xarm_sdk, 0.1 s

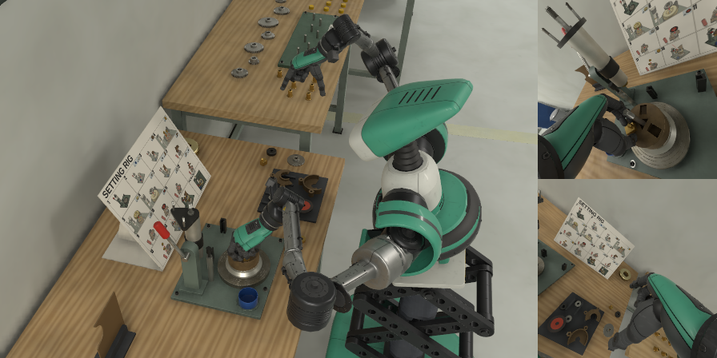R 417 -202 391, 1 0 -100, 100 2 1, 70, tips 15 -11 123, 15 105 124, 6 44 75, -10 40 66, -21 39 60. L 474 195 103, 2 0 -100, -87 -50 -2, 21, tips 15 -30 124, 24 -66 125, 6 -66 124, -10 -42 57, -22 -41 52. Base. Camera 158 1183 1321, 18 -72 -67, -97 -26 1
right.set_servo_cartesian([417.2, -201.7, 391.5, 179.6, -0.1, 91.4])
right.set_gripper_position(623)
right.move_thumb(14.8, -11.1, 122.9)
right.move_index(14.6, 105.1, 123.8)
right.move_middle(6.2, 43.5, 74.7)
right.move_ring(-9.8, 39.9, 66.0)
right.move_little(-21.4, 38.7, 59.7)
left.set_servo_cartesian([473.5, 194.6, 103.5, -178.8, -0.7, -60.2])
left.set_gripper_position(185)
left.move_thumb(15.1, -29.8, 124.0)
left.move_index(24.0, -65.7, 125.3)
left.move_middle(6.1, -65.8, 124.5)
left.move_ring(-9.9, -42.1, 56.8)
left.move_little(-21.9, -41.1, 51.6)
base.move(0.0, 0.0, 0.0)

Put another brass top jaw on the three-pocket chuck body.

right.set_servo_cartesian([417.2, -201.8, 391.4, 179.6, -0.1, 91.4])
right.set_gripper_position(625)
right.move_index(14.5, 105.2, 124.2)
right.move_middle(6.2, 43.2, 74.1)
right.move_ring(-9.9, 39.8, 66.0)
right.move_little(-21.2, 38.7, 59.7)
left.set_servo_cartesian([472.8, 194.8, 106.6, -178.8, -0.6, -60.2])
left.set_gripper_position(198)
left.move_thumb(15.1, -28.2, 124.0)
left.move_index(23.9, -65.3, 125.4)
left.move_middle(6.1, -65.3, 124.5)
left.move_ring(-9.9, -41.3, 61.7)
left.move_little(-21.9, -39.7, 56.0)
